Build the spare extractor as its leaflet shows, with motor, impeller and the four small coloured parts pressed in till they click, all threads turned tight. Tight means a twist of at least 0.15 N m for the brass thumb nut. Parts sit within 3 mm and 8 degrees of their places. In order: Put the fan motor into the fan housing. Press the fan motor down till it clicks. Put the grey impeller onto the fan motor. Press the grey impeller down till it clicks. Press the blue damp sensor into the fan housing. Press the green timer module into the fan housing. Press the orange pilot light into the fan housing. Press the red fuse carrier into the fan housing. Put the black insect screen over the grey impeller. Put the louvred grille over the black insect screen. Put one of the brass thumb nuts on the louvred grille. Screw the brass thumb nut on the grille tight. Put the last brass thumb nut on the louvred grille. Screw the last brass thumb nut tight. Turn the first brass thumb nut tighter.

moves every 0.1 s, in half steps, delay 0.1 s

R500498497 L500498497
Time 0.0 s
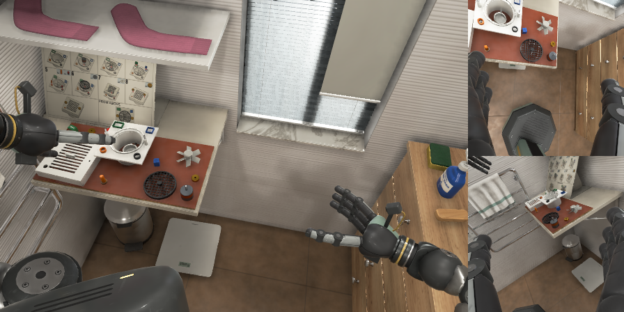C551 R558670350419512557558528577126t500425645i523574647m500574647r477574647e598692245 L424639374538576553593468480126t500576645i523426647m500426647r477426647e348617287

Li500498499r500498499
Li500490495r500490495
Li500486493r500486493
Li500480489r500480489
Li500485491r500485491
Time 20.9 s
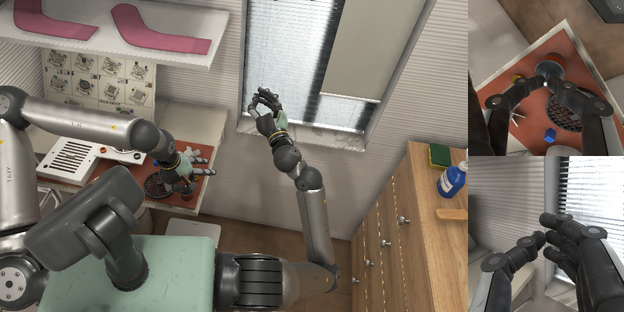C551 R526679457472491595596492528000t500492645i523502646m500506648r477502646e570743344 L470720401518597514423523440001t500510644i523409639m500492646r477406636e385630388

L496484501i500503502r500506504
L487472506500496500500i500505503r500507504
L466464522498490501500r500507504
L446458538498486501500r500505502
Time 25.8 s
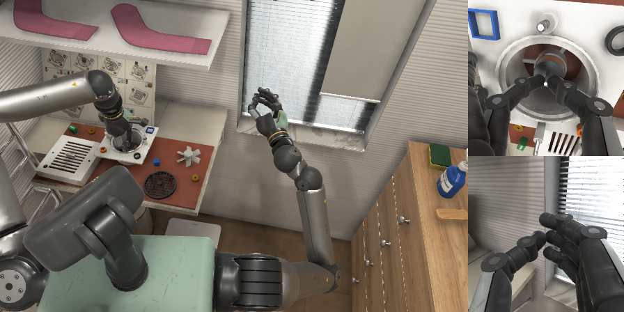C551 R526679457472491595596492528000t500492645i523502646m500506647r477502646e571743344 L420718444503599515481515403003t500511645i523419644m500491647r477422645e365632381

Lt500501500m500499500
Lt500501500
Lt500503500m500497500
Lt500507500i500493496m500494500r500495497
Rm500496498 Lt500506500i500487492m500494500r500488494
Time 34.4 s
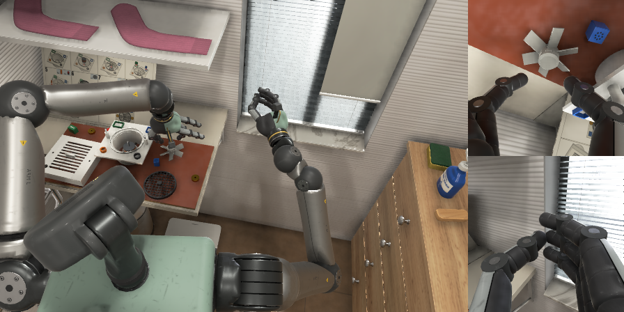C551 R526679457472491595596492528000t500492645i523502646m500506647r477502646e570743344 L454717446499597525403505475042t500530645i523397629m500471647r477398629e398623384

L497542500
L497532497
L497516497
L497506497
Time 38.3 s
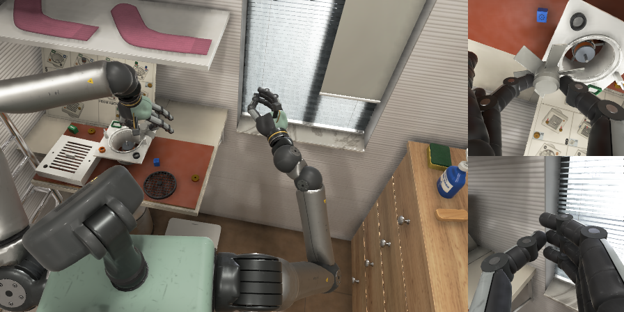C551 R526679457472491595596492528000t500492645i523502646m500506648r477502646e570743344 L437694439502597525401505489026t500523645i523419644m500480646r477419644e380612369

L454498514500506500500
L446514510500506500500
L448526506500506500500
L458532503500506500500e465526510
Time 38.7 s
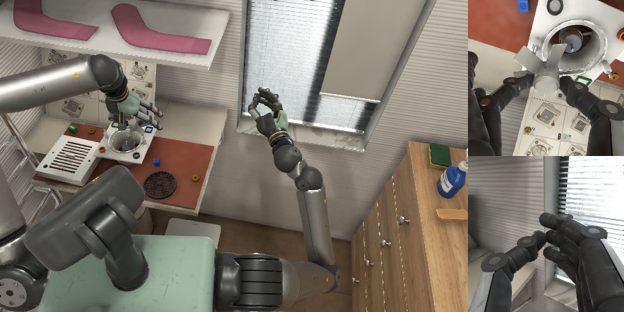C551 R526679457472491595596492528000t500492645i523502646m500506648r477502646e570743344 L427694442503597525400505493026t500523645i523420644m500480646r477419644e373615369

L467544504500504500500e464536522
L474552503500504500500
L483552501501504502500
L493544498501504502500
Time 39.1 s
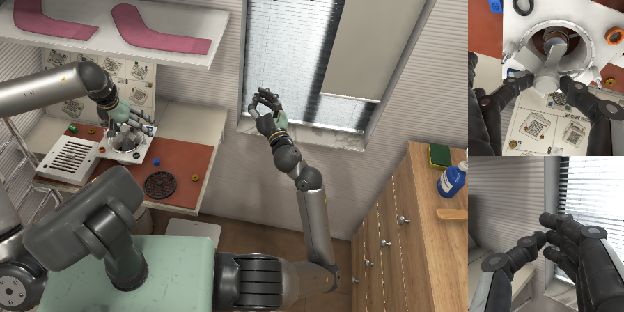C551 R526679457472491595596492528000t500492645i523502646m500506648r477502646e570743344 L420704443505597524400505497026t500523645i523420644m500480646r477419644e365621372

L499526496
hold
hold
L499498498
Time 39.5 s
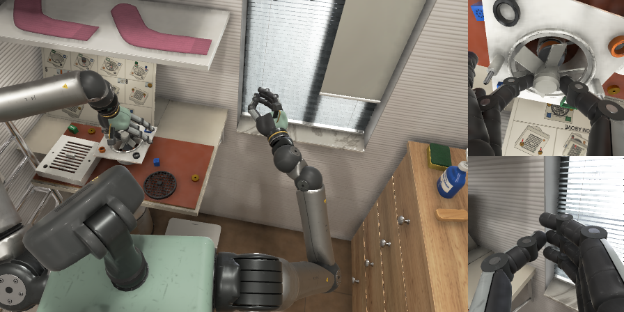C551 R526679457472491595596492528000t500492645i523502646m500506648r477502646e570743344 L419710443504597525400505499026t500523645i523420644m500480646r477419644e363624374

hold
L497502500
L496504501
L493504501
L494504499498500501500
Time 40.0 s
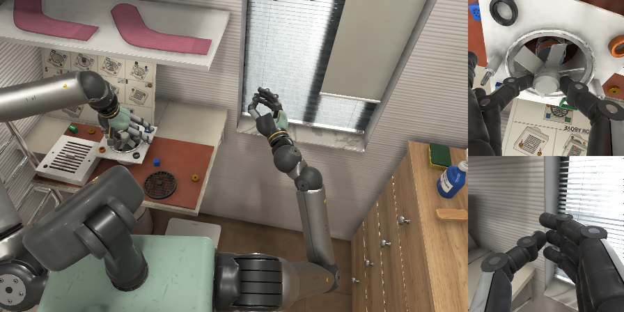C551 R526679457472491595596492528000t500492645i523502646m500506648r477502646e570743344 L419711444504597524400505499026t500523645i523420644m500480646r477419644e363625374

L496506498
L499508498
L499508498
L499506498
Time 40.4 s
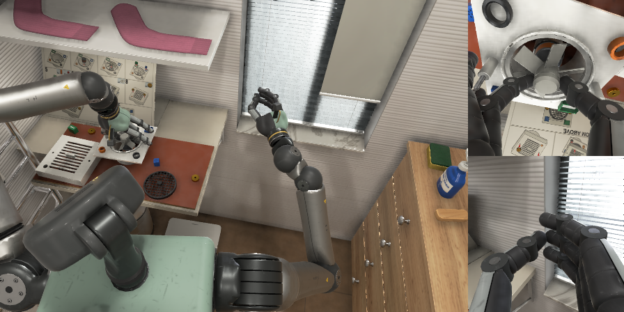C551 R526679457472491595596492528000t500492645i523502646m500506648r477502646e570743344 L418713444504597524400504499026t500523645i523420644m500480646r477419644e363625375

hold
hold
hold
hold
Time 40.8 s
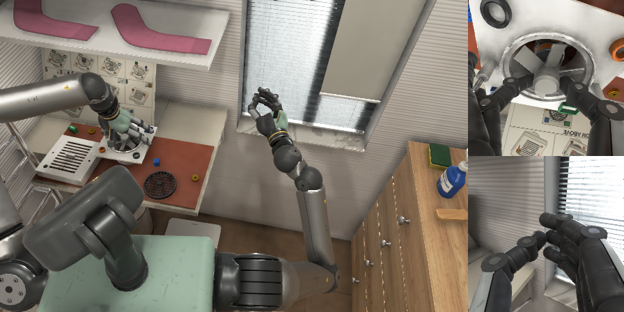C551 R526679457472491595596492528000t500492645i523502646m500506648r477502646e570743344 L418713444504597524400504499026t500523644i523420644m500480646r477419644e363626375

L499494496497500500500r500501500
L499494496496500501500t500493498i500501500m500511497
L499496498496500501500t500495499m500508498r500502500
L499502498r500501500
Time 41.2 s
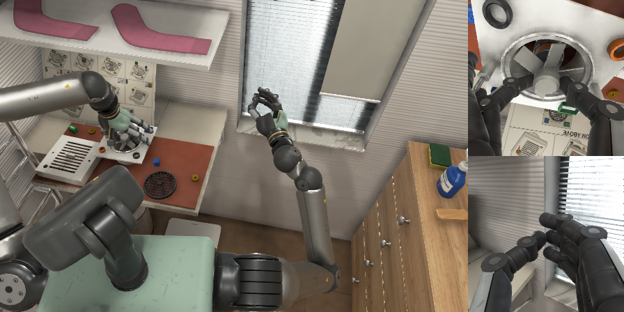C551 R526679457472491595596492528000t500492645i523502646m500506648r477502646e570743344 L418713444503598522400504499025t500523644i523420644m500480646r477420644e364625375

L499506498
L499508498i500499500r500499500
Lt500493498m500510497
Lt500495499i500501501m500508498r500501501
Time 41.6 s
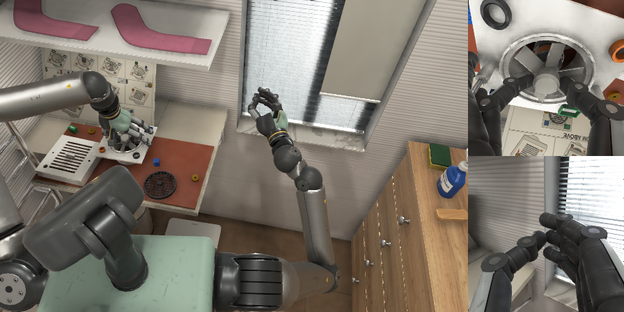C551 R526679457472491595596492528000t500492645i523502646m500506648r477502646e570743344 L418714444503598521400504499026t500523645i523420644m500480646r477420644e364626376

L499498496i500501500r500501500
hold
Rm500497498 Lt500497499m500504499r500499500
Lt500499500i500499500m500500499
Lt500501500m500499500
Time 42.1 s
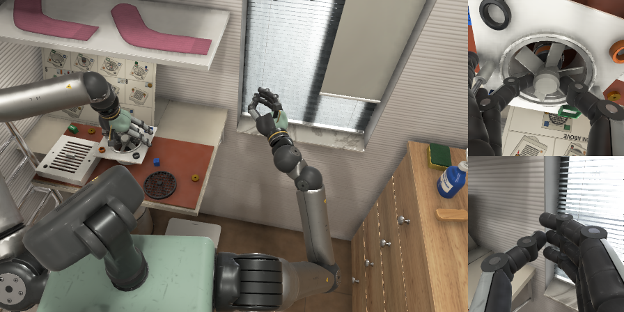C551 R526679457472491595596492528000t500492645i523502646m500506648r477502646e570743344 L418714444503598521400504499026t500523645i523421644m500480647r477421644e364626376

Lm500499500
Lt500501500m500499500
Lt500502500m500499500
Lt500505500i500499499m500495500r500499499
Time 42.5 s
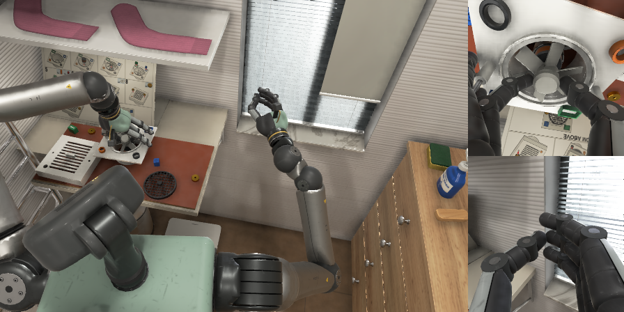C551 R526679457472491595596492528000t500492645i523502646m500507647r477502646e570743344 L418714444503598521400504499029t500524645i523420644m500478647r477420644e364626376

Lt500506500i500489493m500494500r500489493
L499498498i500486492r500486492
Li500484490r500486492
Lt500501500i500487491r500487491
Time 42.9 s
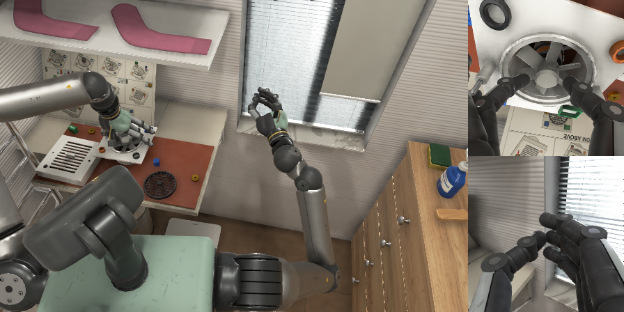C551 R526679457472491595596492528000t500492645i523502646m500507647r477502646e570743344 L418714444503598521400504499039t500529645i523412640m500473647r477412640e364626376

Li500492493m500499500r500493494
Li500495495r500496497
Li500498498r500496496
Li500496496
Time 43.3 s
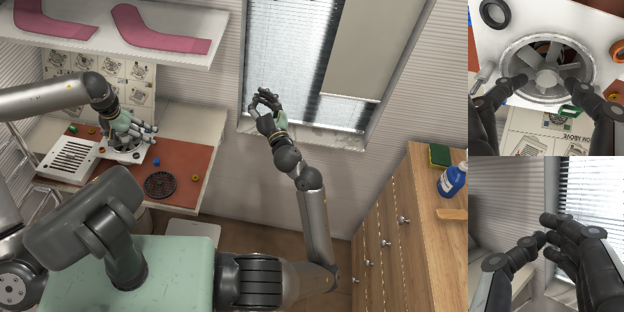C551 R526679457472491595596492528000t500492645i523502646m500507647r477502646e570743344 L418714444503598521400504499041t500530645i523401632m500472647r477402633e364626376

Li500496496r500496497
L499496498
hold
L500490497
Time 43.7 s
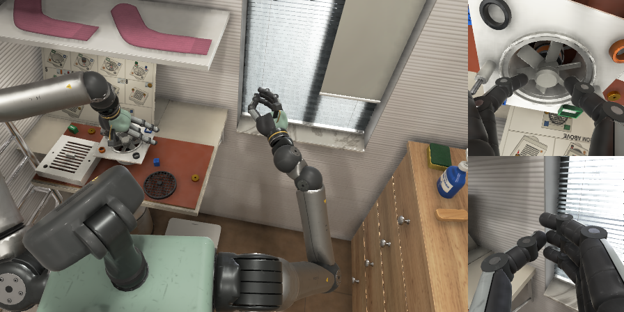C551 R526679457472491595596492528000t500492645i523502646m500507647r477502646e570743344 L418714444503598521400504499041t500530645i523401633m500471647r477398629e364626376

L500478497500498497500
L507472499502492496500i500496496
L520480502505484491500
L529492505506480488500e504502505
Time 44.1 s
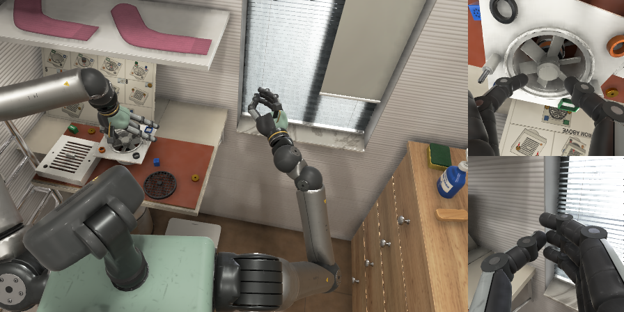C551 R526679457472491595596492528000t500492645i523502646m500507647r477502646e570743344 L419710444504598521400505496041t500530645i523402633m500471647r477397629e364625375

L528502506506480488500
L521504504504486492500i500496496
L510502500502494496500
hold
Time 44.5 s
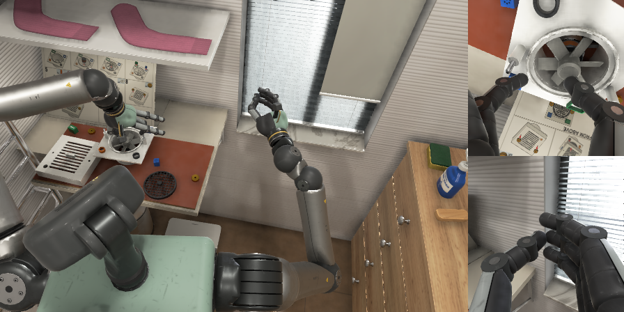C551 R526679457472491595596492528000t500492645i523502646m500507647r477502646e570743344 L425710445509596526402513483041t500530645i523402633m500471647r477397629e364626376

Li500493494
hold
L499500498i500496496
L497502497
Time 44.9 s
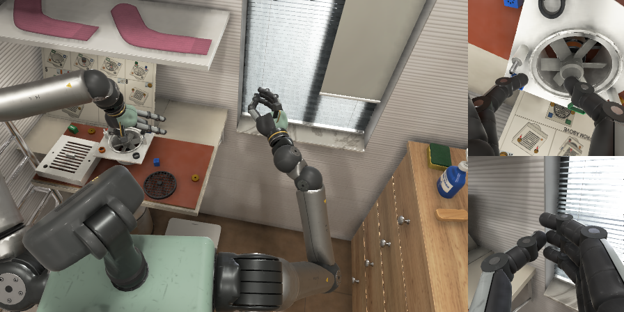C551 R526679457472491595596492528000t500492645i523502646m500507647r477502646e570743344 L425710445509596526402514483041t500530645i523399630m500471647r477397629e364626376

L498506494
L499510496i500496497
L497512497i500496496
L496518498
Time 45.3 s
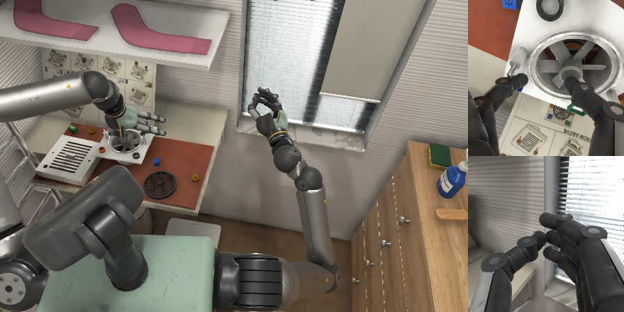C551 R526679457472491595596492528000t500492645i523502646m500507647r477502646e570743344 L425711445509596526402514483041t500530645i523401632m500471647r477397629e364626376

L496522498i500499499
L496528498t500502501
L496530498t500503501
Lt500504502
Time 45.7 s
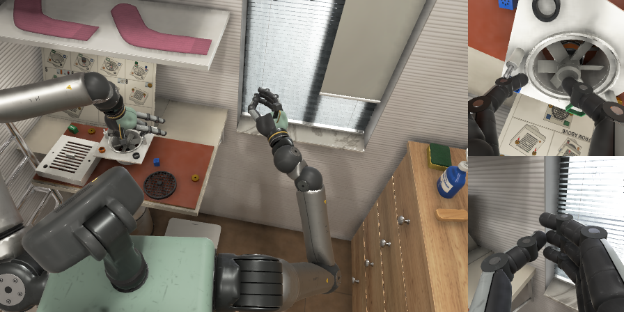C551 R526679457472491595596492528000t500492645i523502646m500507647r477502646e570743344 L425711445508596527402513483038t500527644i523397629m500471647r477397629e364627377

L502520499t500506503
Rm500496499 L504508499t500507503
L504498499t500507503
L502488499t500506503
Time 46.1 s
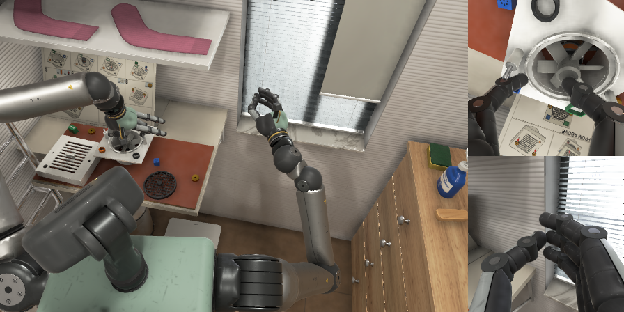C551 R526679457472491595596492528000t500492645i523502646m500507647r477502646e570743344 L425711445507596526402512483040t500529644i523397629m500471647r477397629e365627377

L500486497t500505502
L499488496t500501500
Lt500497499
L499498498
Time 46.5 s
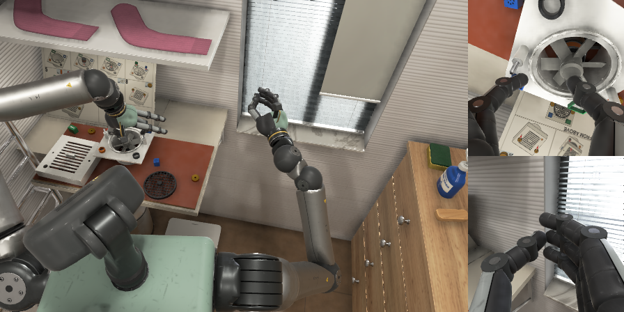C551 R526679457472491595596492528000t500492645i523502646m500506647r477502646e570743344 L425709445509596526402513483045t500534646i523397629m500471647r477397629e364626376

Lt500497499
hold
L499494498t500497500m500502500
L500474497498508504500t500494500m500505500e515484493
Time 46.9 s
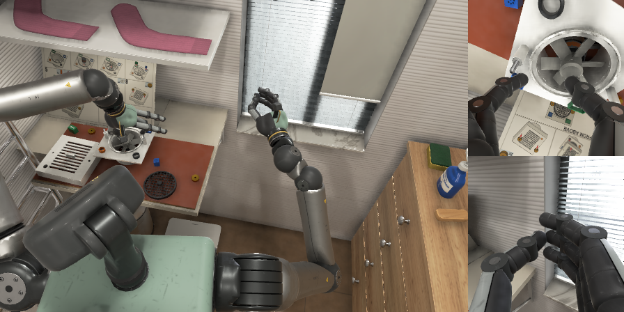C551 R526679457472491595596492528000t500492645i523502646m500506647r477502646e570743344 L425709445509596526402514483042t500531645i523397629m500471647r477397629e364626376

L500452497496516508500e528472487
L501440494494522512500t500498499m500502499e538466487
L504436492493528513500t500494498i500502502m500509498r500502502e547464488
L506444488492528512500t500498500i500501500m500501500r500501500
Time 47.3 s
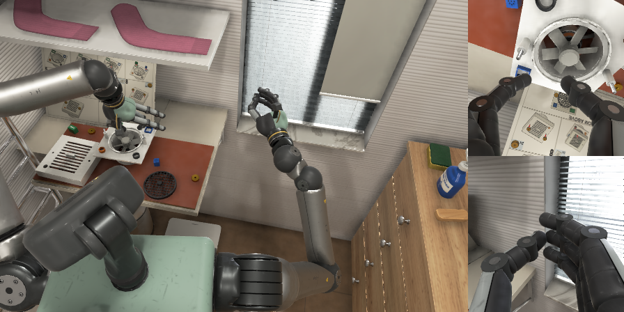C551 R526679457472491595596492528000t500492645i523502646m500506647r477502646e571743344 L425701445506597523401508493033t500526645i523397629m500476647r477397629e369621374

L505456483492524512500t500494499i500502502m500507499r500502502
L506474479493520511500t500500501i500499499m500498501r500499499
L510486474495520509500
L510504468493522508500
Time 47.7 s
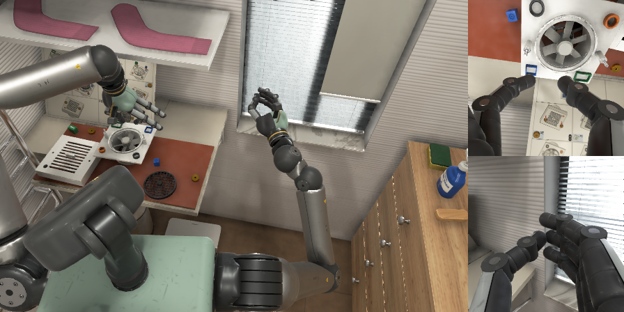C551 R526679457472491595596492528000t500492645i523502646m500506647r477502646e570743344 L427691442501599517401499512024t500522644i523398630m500481646r477398630e377615371

L512518464490528510500i500498498r500498498
L516536459486538514500
L521548452483548517500
L524552447480552516500e546498509
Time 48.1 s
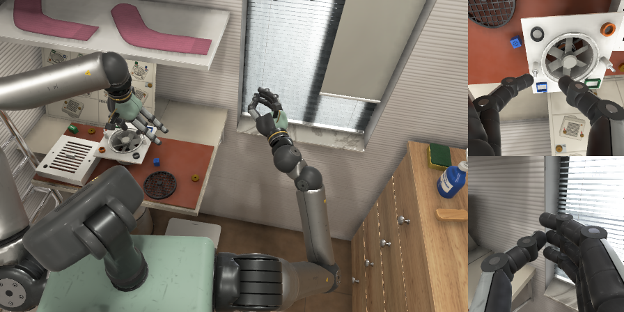C551 R526679457472491595596492528000t500492645i523502646m500506647r477502646e570743344 L430695434496599510406493534028t500524645i523399631m500478646r477399631e381613371

L526548446479554515500
L527538450479548512500
L528530452479542509500
L527520457482536507500
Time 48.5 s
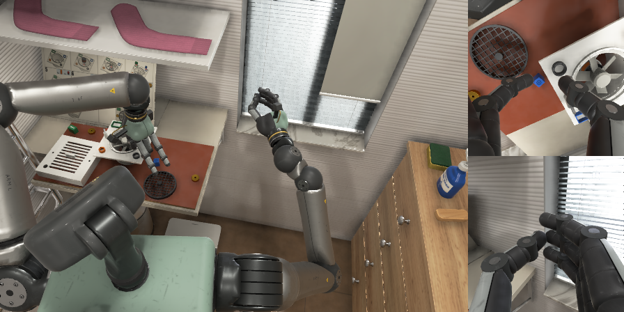C551 R526679457472491595596492528000t500492645i523502646m500506647r477502646e571743344 L435705422486599498428491569028t500524645i523399631m500478646r477399630e391613372

L528512465484532505500r500498498
L525512480487524503500
L522516495488522502500
L518522519486524501500
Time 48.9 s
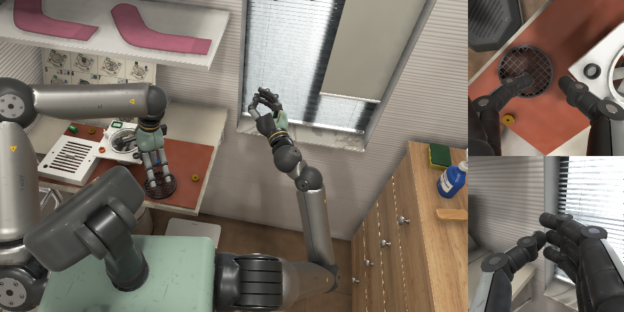C551 R526679457472491595596492528000t500492645i523502646m500506647r477502646e570743344 L441709415480597490447498585028t500524645i523399630m500478647r477399631e400613373

L515528537481530502500
L510536556478534502500
L507536566478536502500e598558532
L506532555484530500500e581560530
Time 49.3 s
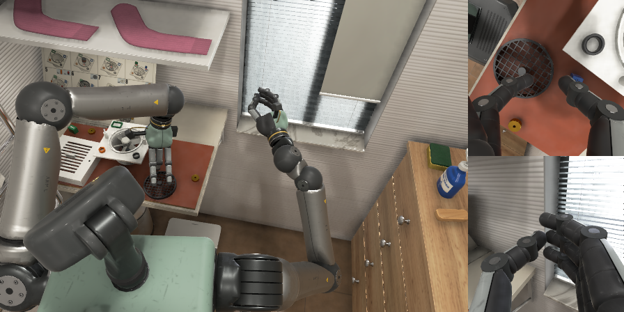C551 R526679457472491595596492528000t500492645i523502646m500506647r477502646e570743344 L445716423475595481467510594028t500524645i523399630m500478647r477399631e416619378

L503526536490520500500e554552523
L498512517496510501500e528532513
hold
L497500497
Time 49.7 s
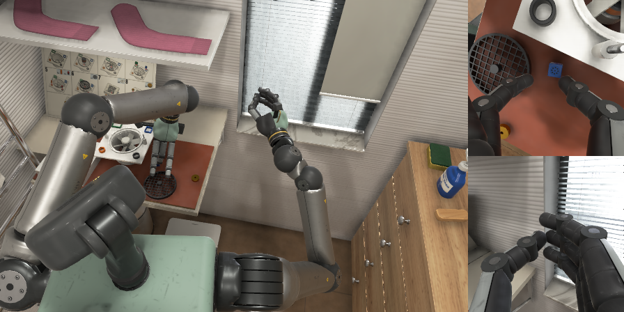C551 R526679457472491595596492528000t500492645i523502646m500506647r477502646e570743344 L446721432471593477482519597028t500524645i523399630m500478647r477399631e428629382

L497500497
L496500498
L487510503
L477522506502498499500
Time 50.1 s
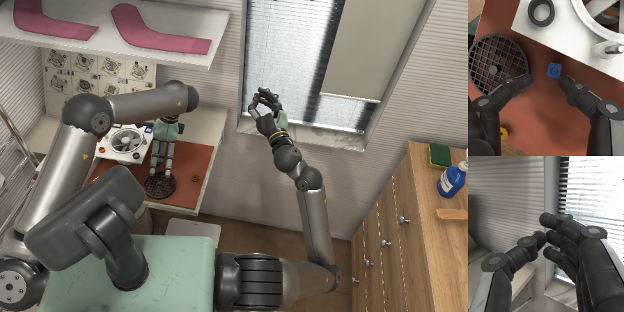C551 R526679457472491595596492528000t500492645i523502646m500506647r477502646e570743344 L446721432470593477482518597028t500524645i523399630m500478647r477399631e428630382

L481530505
L492532499
L497520497
hold
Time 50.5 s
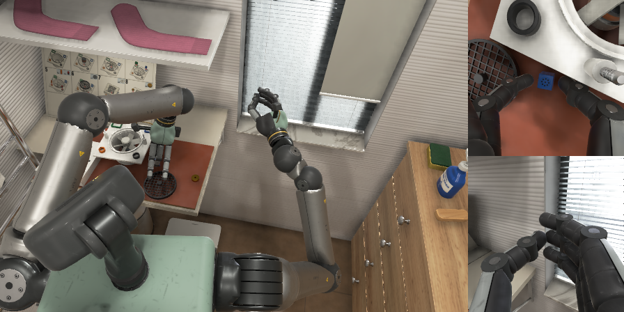C551 R526679457472491595596492528000t500492645i523502646m500506647r477502646e570743344 L443727434471593477482518597028t500524645i523399630m500478647r477399631e425632386

hold
Rm500497499 L497498497
Lt500498500i500499499m500502500r500498498
Lt500495500m500505500
hold
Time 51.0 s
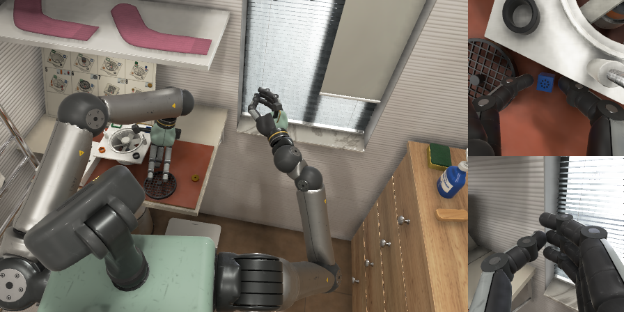C551 R526679457472491595596492528000t500492645i523502646m500507648r477502646e570743344 L443728433471593477482518597028t500524645i523399631m500478647r477399631e424632386

Lt500495500i500498498m500505500
L499500498t500495500m500505500
Lt500495500m500505500
Lt500495500m500502500
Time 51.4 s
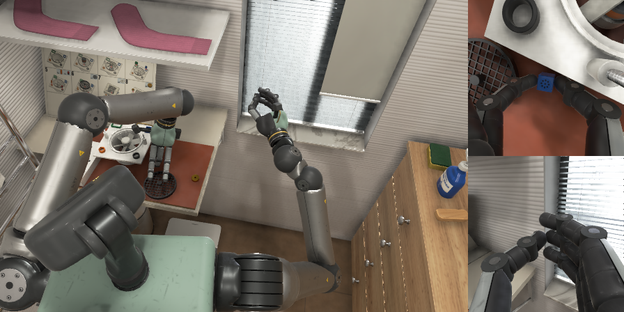C551 R526679457472491595596492528000t500492645i523502646m500507648r477502646e570743344 L443728434471593477482518597017t500518645i523400631m500483647r477400631e424632386

Lt500495498i500498498m500508497r500498498
Lt500490496i500501501m500516493r500501501
Lt500486493i500505504m500523489r500505504
Li500507505r500507505
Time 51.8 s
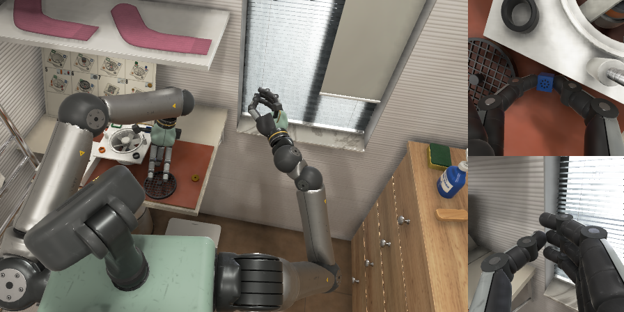C551 R526679457472491595596492528000t500492645i523502646m500507648r477502646e570743344 L443728434471593477482518597013t500516645i523401632m500485646r477401632e424633386

Lt500485494i500507505m500523490r500507506
L499494496t500486494i500507505r500507505
L498480491500508497500i500507504r500507504
Rm500496498 L499462483501516494500i500507504m500522490r500506504
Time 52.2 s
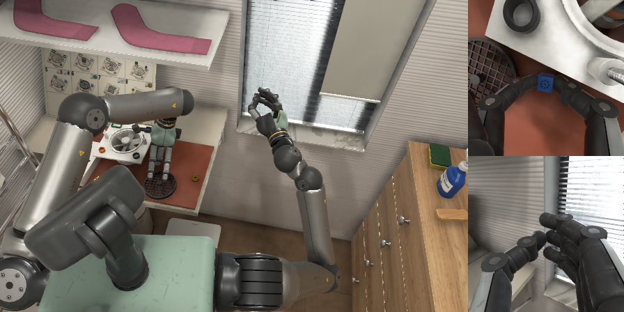C551 R526679457472491595596492528000t500492645i523502646m500507648r477502646e570743344 L443728433471593477482518597012t500516645i523409638m500486646r477409639e424632386

L501452469501528492500i500506503r500505503e473458476
L505450458502540490500i500507503r500506503e462454472
L510450461502544490500i500506503r500504502e468454467
L517452471501546492500i500506503r500503501
